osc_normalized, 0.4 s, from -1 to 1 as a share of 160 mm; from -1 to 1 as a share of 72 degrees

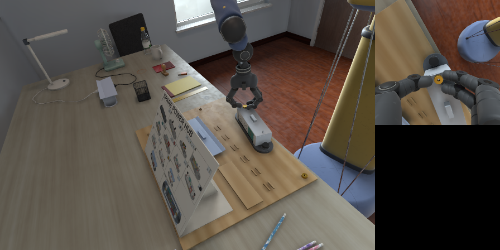R 540 -334 83, -4 4 -100, -67 74 6, 18, tips 0 -21 158, 15 19 160, -15 19 160. Camera 1191 188 707, -41 -64 -65, -77 62 -13

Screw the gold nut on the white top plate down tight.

[0.009, 0.010, 0.002, 0.000, -0.003, 0.595, 0.77, 0.000, 0.000, 0.000, 0.000, 0.000, 0.000, 0.000, 0.000, 0.000]
